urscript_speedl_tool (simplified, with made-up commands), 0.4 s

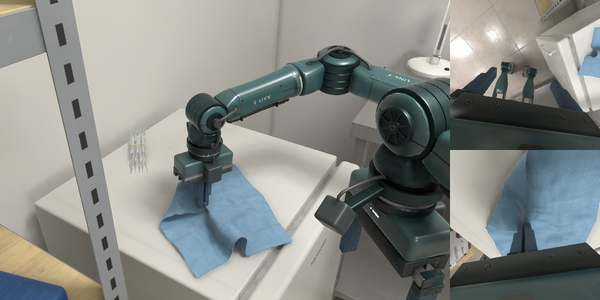R -47 574 688, -7 100 0, 84 5 54, 3. L 171 381 318, 0 100 0, -25 0 97, 110. Camera 614, 0 54 84, 100 0 0

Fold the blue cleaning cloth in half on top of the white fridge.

right: speedl(in_tool([0.068, 0.006, 0.023, -0.08, -0.09, -0.59]), a=5)
right: rq_move(245)
left: speedl(in_tool([0.000, 0.000, 0.000, 0.00, 0.00, 0.00]), a=5)
left: rq_move(0)
